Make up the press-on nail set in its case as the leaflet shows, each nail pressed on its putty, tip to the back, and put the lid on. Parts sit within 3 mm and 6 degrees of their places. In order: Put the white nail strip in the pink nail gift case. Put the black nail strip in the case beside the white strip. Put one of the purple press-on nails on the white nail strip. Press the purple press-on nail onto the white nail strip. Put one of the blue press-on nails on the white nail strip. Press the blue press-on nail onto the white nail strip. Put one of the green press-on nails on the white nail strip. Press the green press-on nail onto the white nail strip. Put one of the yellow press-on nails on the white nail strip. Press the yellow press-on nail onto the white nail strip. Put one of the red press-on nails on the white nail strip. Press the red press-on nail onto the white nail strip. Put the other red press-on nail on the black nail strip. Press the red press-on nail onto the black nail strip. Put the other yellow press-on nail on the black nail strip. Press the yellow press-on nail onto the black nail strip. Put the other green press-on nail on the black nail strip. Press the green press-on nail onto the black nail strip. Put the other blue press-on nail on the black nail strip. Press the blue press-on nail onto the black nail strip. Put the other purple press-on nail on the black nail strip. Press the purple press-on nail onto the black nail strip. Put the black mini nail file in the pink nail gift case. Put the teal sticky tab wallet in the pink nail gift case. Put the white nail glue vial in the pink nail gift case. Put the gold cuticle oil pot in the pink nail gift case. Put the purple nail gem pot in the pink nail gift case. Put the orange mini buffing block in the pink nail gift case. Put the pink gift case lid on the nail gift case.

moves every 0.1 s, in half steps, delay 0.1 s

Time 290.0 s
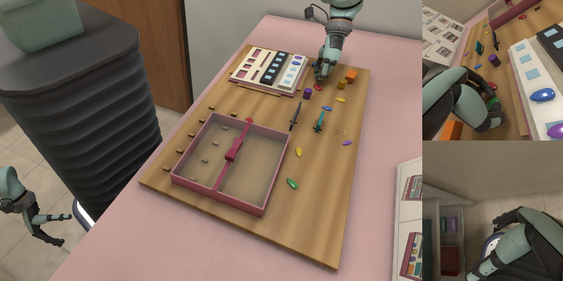C548 R398679326588547499457580458081t513490603i518589604m503590605e342575357 L573611408481598502506499600004t515473591i516451591m505462553e523541453

L498494500
L496494501500502500500
L496492499500504500500
L496490499500504500500
L494486501500506500500
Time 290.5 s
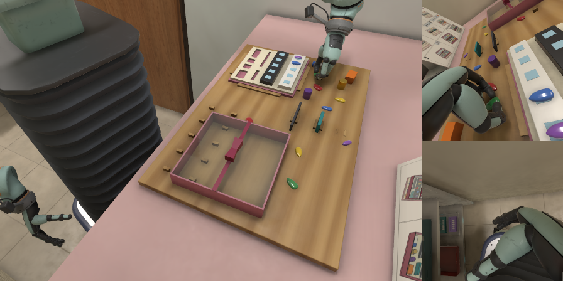C548 R398679326588547499457580458081t513490603i518589604m503590605e342575357 L572610408481598503508499600004t515473591i516451591m505462553e523540453

L494484501500506500500
L492482500500506500500
L490484500502506500500
L488488501502508500500
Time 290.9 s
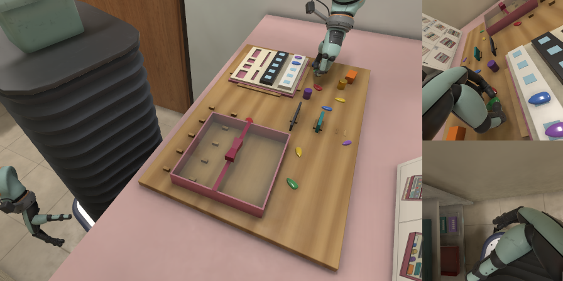C548 R398679326588547499457580458081t513490603i518589604m503590605e342575357 L571607408481598504513498599004t515473591i516451591m505462553e523539455

L486490501500508500500
L486492501500508500500
L484494502502508500500
L484496504502510500500
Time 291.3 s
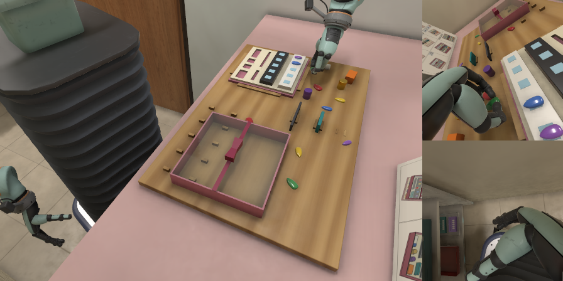C548 R398679326588547499457580458081t513490603i518589604m503590605e342575357 L568606409482598506519497598004t515473591i516451591m505462553e523538457

L486496501502510500500
L486496501502508500500
L486496501502508500500
L486496501500510500500
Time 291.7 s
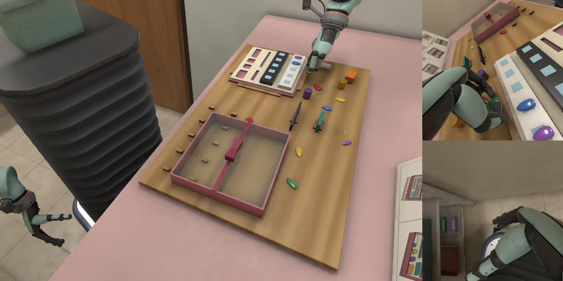C548 R398679326588547499457580458081t513490603i518589604m503590605e342575357 L566606409483598509526496597004t515473591i516451591m505462553e522537459

L484496502500510500500
L484496502502508500500
L486498501502508500500
L486498501502510500500e503492503
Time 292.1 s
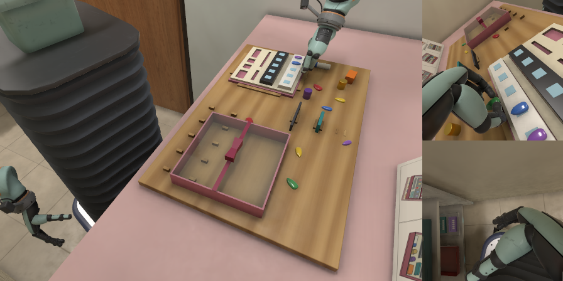C548 R398679326588547499457580458081t513490603i518589604m503590605e342575357 L563606410484598510532495594004t515473591i516451591m505462553e522537460

L486496501502510500500
L486496501502508500500
L486496501502508500500
L486496501500510500500
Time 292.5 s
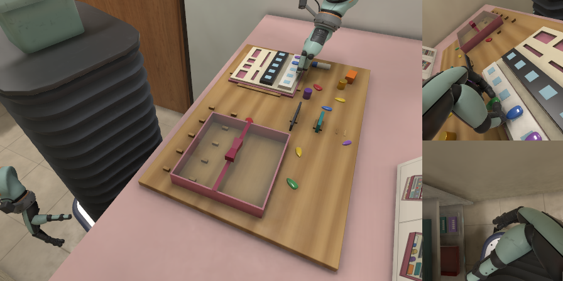C548 R398679326588547499457580458081t513490603i518589604m503590605e342575357 L560606410485598513539494592004t515473591i516451591m505462553e522536461

L484496502500510500500
L484496502502508500500
L486496501502508500500
L486498501502508500500
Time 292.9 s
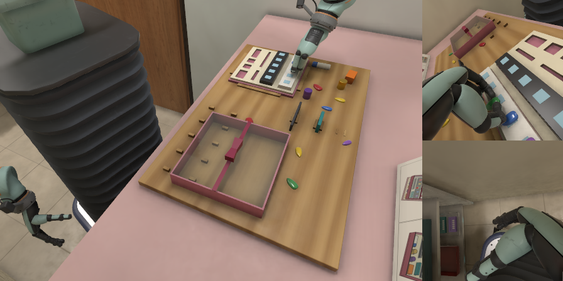C548 R398679326588547499457580458081t513490603i518589604m503590605e342575357 L557606411487598515545493589004t515473591i516451591m505462553e522535462

L488498501502508500500
L490496500500506500500
L492496500500506500500
hold
